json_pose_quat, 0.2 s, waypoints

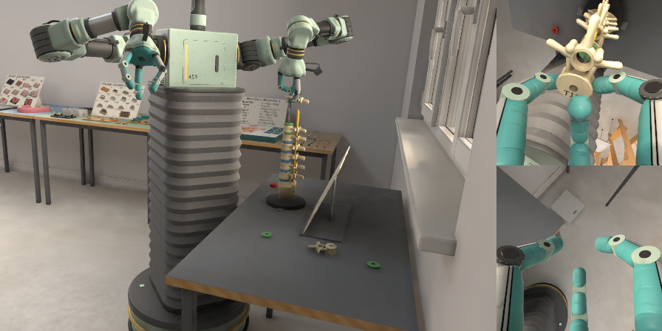R 527 -330 435, 57 -14 -81, -49 -85 -20, 44, tips 0 -30 147, 26 15 147, -26 15 147. L 338 225 390, -24 3 -97, 97 0 -24, 33, tips 0 25 136, 23 -17 148, 18 11 95. Base. Camera 1597 -572 523, -86 45 -25, 45 89 5
{"right": {"position": [0.527, -0.330, 0.435], "rotation": [0.016, -0.910, 0.273, -0.311], "gripper": 0.044, "thumb": [0.000, -0.030, 0.147], "index": [0.026, 0.015, 0.147], "middle": [-0.026, 0.015, 0.147]}, "left": {"position": [0.338, 0.225, 0.390], "rotation": [0.096, -0.702, -0.701, 0.077], "gripper": 0.033, "thumb": [0.000, 0.025, 0.136], "index": [0.023, -0.017, 0.148], "middle": [0.018, 0.011, 0.095]}, "base": [0.000, 0.000, 0.000]}

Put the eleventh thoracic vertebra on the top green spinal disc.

{"right": {"gripper": 0.043}, "left": {"position": [0.338, 0.225, 0.381], "rotation": [0.095, -0.703, -0.700, 0.078], "gripper": 0.019, "thumb": [0.000, 0.020, 0.134], "index": [0.017, -0.009, 0.146], "middle": [0.017, 0.011, 0.095]}, "base": [0.000, 0.000, -0.001]}
